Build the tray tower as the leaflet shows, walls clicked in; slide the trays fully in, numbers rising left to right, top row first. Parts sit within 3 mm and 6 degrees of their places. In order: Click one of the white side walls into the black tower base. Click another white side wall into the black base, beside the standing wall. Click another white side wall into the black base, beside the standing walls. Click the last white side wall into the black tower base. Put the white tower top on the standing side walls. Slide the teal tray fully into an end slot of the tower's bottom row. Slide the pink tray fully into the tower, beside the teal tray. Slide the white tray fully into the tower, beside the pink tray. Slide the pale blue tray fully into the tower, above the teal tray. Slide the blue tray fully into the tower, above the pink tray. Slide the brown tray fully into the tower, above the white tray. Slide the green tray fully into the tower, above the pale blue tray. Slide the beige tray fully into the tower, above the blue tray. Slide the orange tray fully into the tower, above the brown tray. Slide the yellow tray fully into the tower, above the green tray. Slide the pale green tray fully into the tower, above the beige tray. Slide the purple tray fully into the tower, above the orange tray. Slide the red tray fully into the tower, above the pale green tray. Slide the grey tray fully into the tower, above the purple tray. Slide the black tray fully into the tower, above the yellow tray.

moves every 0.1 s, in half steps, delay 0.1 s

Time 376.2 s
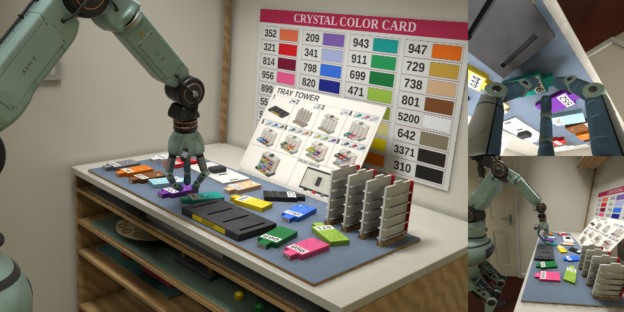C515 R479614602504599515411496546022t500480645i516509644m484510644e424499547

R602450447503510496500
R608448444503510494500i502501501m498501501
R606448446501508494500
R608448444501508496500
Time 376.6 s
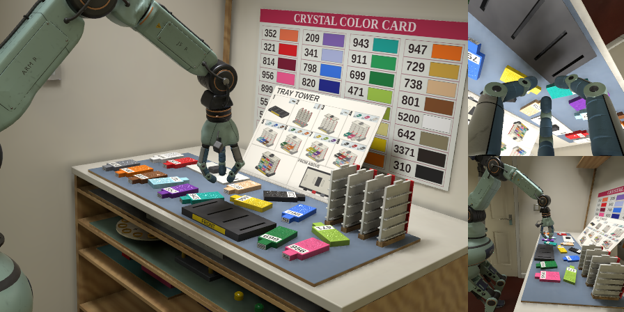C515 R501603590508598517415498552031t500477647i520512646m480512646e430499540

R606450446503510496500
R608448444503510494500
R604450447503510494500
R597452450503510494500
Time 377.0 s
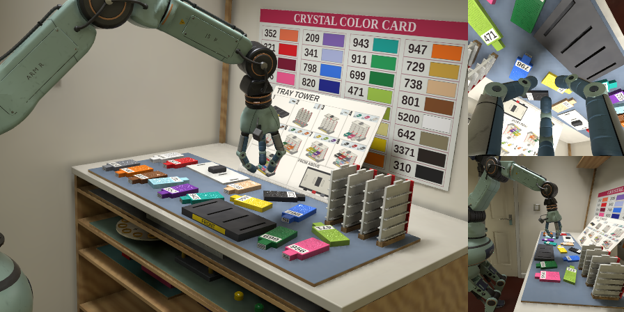C515 R525592578512598518418499557031t500477647i521512646m480512646e439504535

R587458455503508496500
R565470466503506496500
R539482479
R517492492500502498500
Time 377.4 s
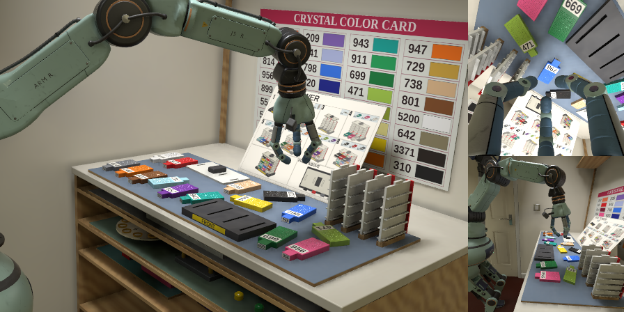C515 R541584569515597519421500562031t500477647i521512646m480512646e449511531

hold
hold
hold
B501499499
B507496495
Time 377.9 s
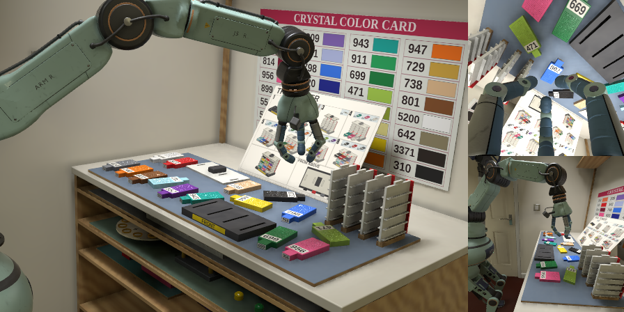C515 R543583569516597519422500562031t500477647i521512646m480512646e450512531

B518488487
B529480478
B539473470
B544469466
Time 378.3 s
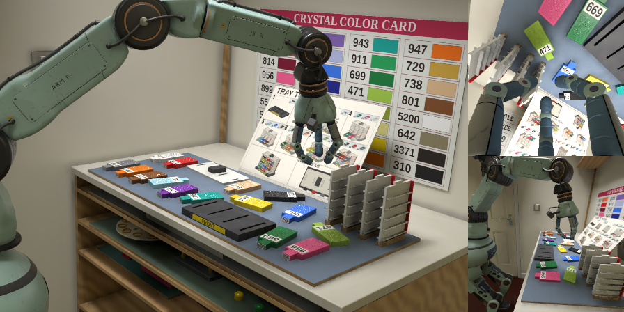C515 R556583564517597519425500566031t500477647i521512646m480512646e459512531

B545468465
B541472469
B534477474
R496496499 B523484482
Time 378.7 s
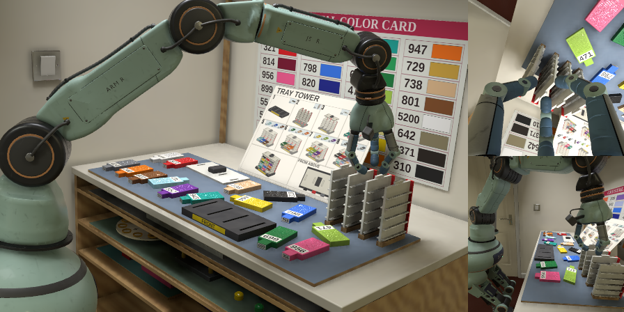C515 R584584553518597517432500573031t500477647i521512646m480512646e483512529

B511492491
hold
hold
hold
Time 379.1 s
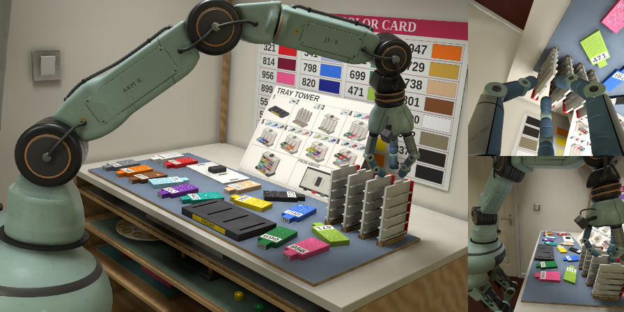C515 R589583549519597516434500575031t500477647i521512646m480512646e492512528

hold
hold
hold
hold
R508500513
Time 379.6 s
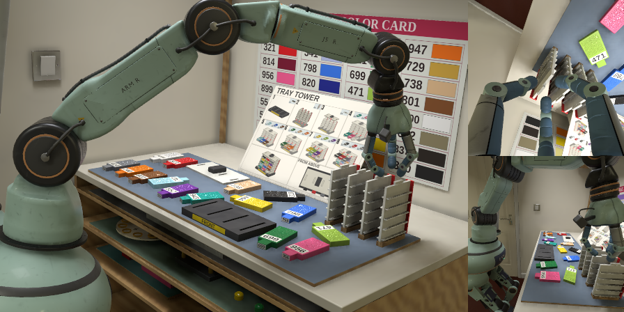C515 R589583550519597516434500575031t500477647i521512646m480512646e491512528

R517504524
R522510531
R524512533
R517514526
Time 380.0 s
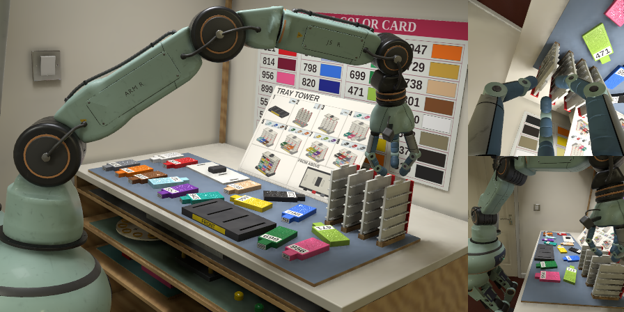C515 R592584554519597516434500575031t500477647i521512646m480512646e494517530

R508514513
hold
hold
R500500500
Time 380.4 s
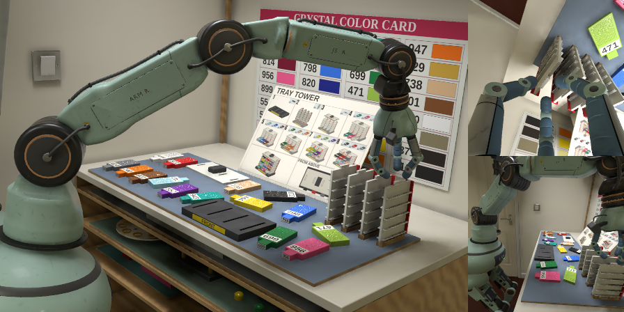C515 R595587558518597516434500575031t500477647i521512646m480512646e497521531

hold
hold
R503504504
R505510509
R507518511500500502500
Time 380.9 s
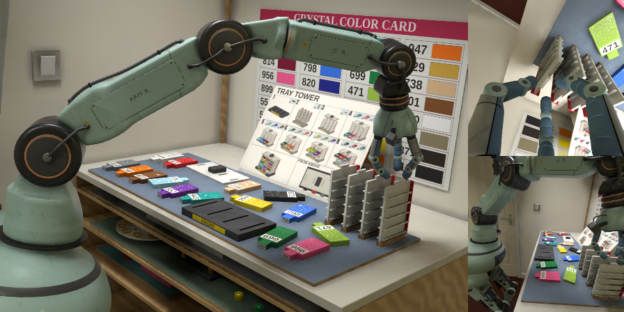C515 R595587558519597516434500575031t500477647i521512646m480512646e497522532

R506526513
R505530509
R503528504
R502524500
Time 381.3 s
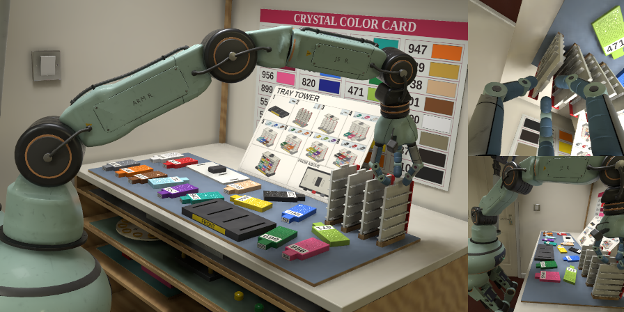C515 R596592560518597516434500575031t500477647i521512646m480512646e499526533

R500516500
hold
hold
hold
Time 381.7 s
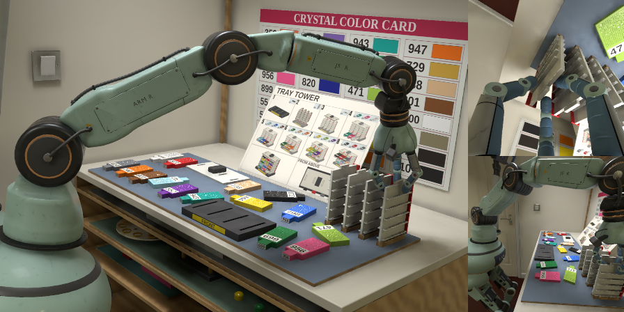C515 R596596560518597516434500575031t500477647i521512646m480512646e500526533

hold
Rt500505500i496498500m503498500
hold
Rt500505500i496498500m504498500
Rt500505500i496498500m504498500
Rt500505500i496498500m504498500
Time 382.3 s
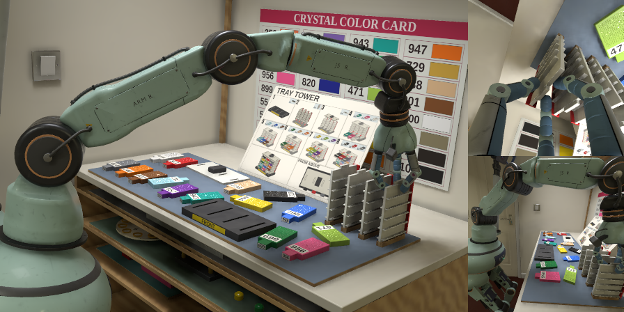C515 R596596560518597516434500575023t500482647i517510646m482510646e500526533

R500502500t500505500i496498500m504498500
Rt500505500i496498500m504498500
Rt500505500i496497500m504498500
Rt500501500i498498500m504497500
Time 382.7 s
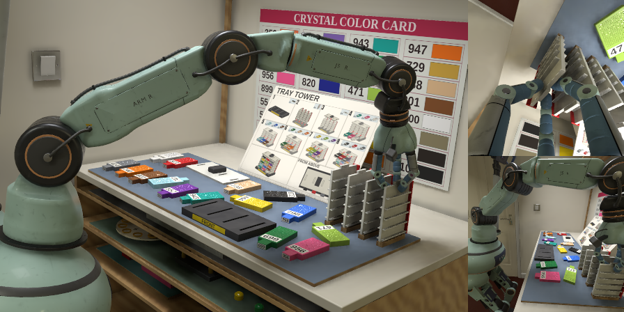C515 R596596560518597516434500575013t500488647i513508647m487508646e500526533

Ri500500499m504497500
R500500500m505496499
Rt500500499m505496499
Rm506496499
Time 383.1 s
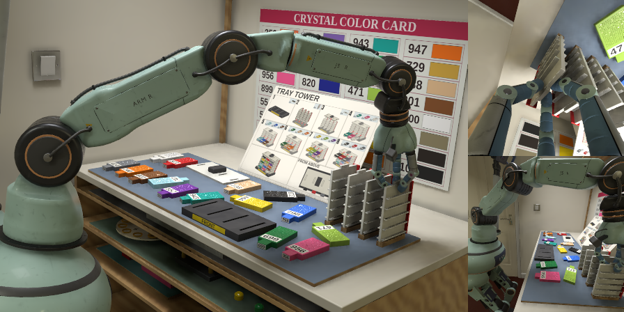C515 R596596560518597516434500575010t500487648i512508646m490507647e500526533

hold
Rt500507497i494496497m507495495
Rt500519490i481489488m519488485
Rt500528483i471483477m529481473
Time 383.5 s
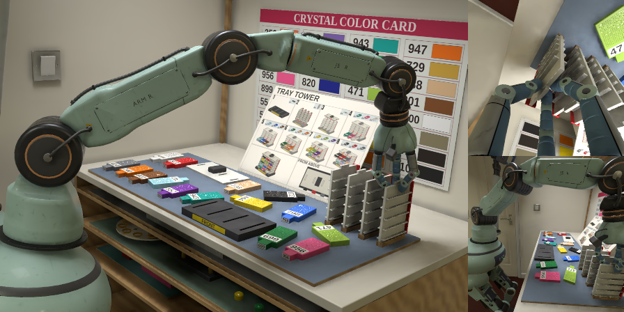C515 R596596560518597516434500575007t500487647i511507646m494505647e500526533

Rt500529480i473483476m529479470
R500496500
R500488500i473483476
R491480495502502500500m528479471
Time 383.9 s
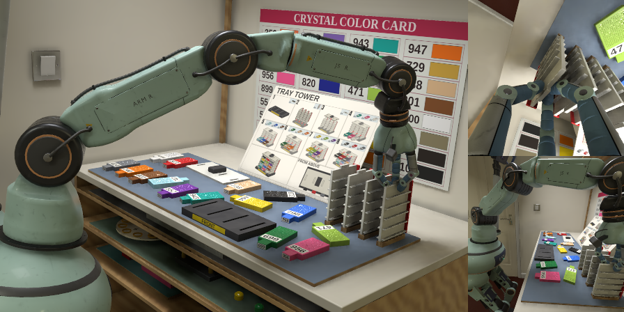C515 R596596560518597516434500575001t500490646i506505643m496505645e500526533

R478472485502504500500
R455466472502508500500
R433466457504514501500
R412466446506518501500
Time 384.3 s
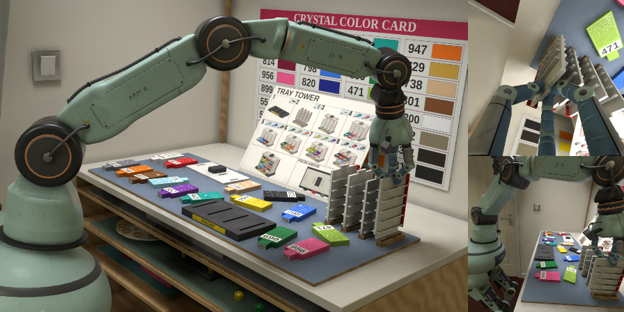C515 R591590557519597517436499577001t500490646i506506643m496505645e494517531

R401468442506518503500
R395474458504514503500
R393482482502506500500m528478471
R393490514502498500500
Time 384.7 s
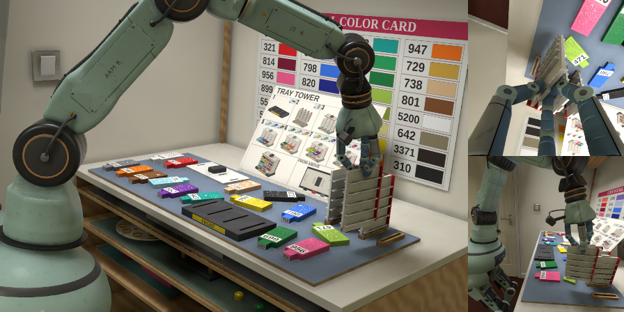C515 R570584546521596518447495585001t500490646i506506643m496505645e474496526

R393498542500492500500
R393502560498486498500
R394502569497484496500m527477472
R394502569496484497500
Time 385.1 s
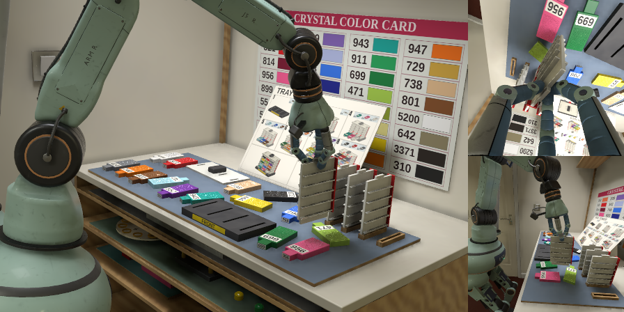C515 R547583554522595520443496582001t500490646i506505643m496505645e455486527

R392504570498482498500
R394504571499482496500
R393502573499484496500
R391502572498486498500
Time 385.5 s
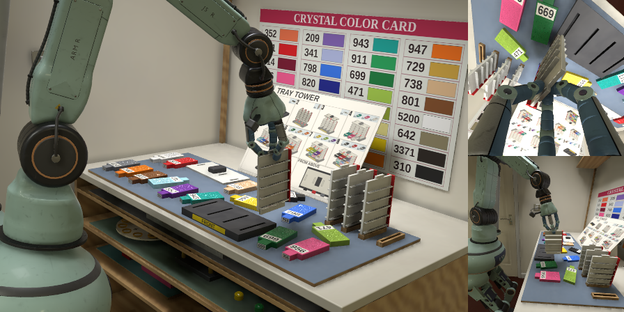C515 R524583569524595520433501574001t500490646i506505643m496505645e439481526

R392504570500488498500
R396504567502494498500
R401506561504504499500
R419510550508510501500t501528481m527476472
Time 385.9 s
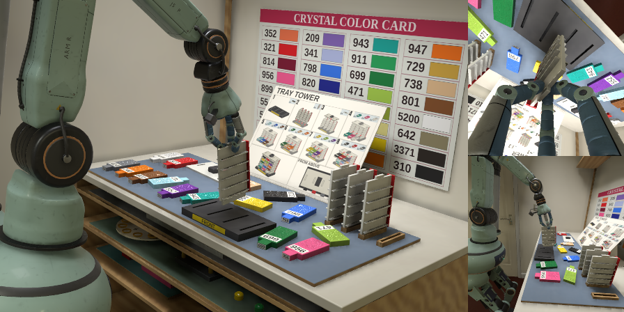C515 R500584585525594521427504569001t500490646i506505643m496505645e429479522

R441514536510512503500
R465516524506510503500
R484516512504506503500
R496512503
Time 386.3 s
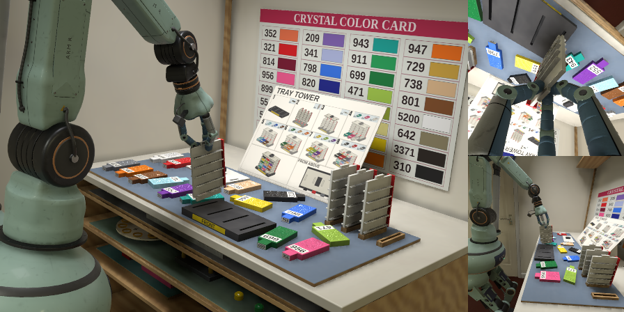C515 R487587593527593523433501574001t500490646i506505643m496505645e428478520

hold
hold
Rt501528481m526475472
hold
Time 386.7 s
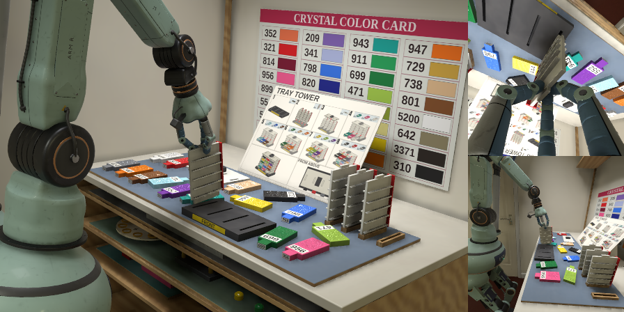C515 R486588594527593524434500575001t500490646i506505643m496505645e429478521

R500498498
R497500494500500498500
R495500491
R495500489502500498500
R497500492
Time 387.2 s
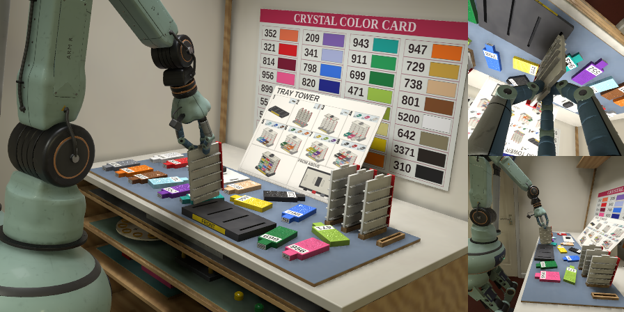C515 R486588593528593524434500575001t500490646i506505643m496505645e428478520

Rt501528480m525475472
hold
hold
R498500500500498500500
